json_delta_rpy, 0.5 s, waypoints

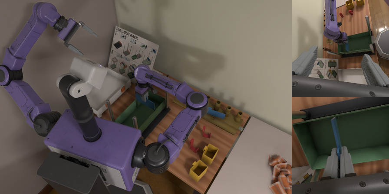R 481 -31 152, 0 -1 -100, -95 30 0, 7. L 403 187 548, 12 -70 -71, -73 42 -54, 94. Base. Camera -278 -378 1186, 58 26 -77, 35 -94 -5

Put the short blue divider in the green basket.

{"right": {"position": {"x": 0.3, "y": 0.2, "z": -42.4}, "rotation": {"roll": -0.1, "pitch": -0.1, "yaw": 0.0}, "grip": 0.00}, "left": {"position": {"x": -0.2, "y": 0.1, "z": -0.1}}}
